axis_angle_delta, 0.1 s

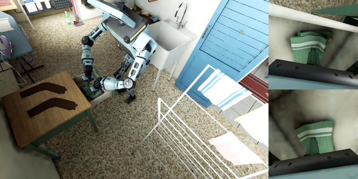R 536 -49 604, 31 17 -94, -95 1 -31, 0. L 537 83 606, 30 -18 -94, 95 0 31, 0. Base. Camera 797 888 1806, -43 -40 -81, -77 63 10

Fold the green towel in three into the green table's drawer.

right position: 0.0 0.0 -0.4; rotation: -0.05 -0.06 1.00 0.2; gripper: 0.0
left position: 0.0 0.1 -0.5
base: 0.0 0.0 0.0
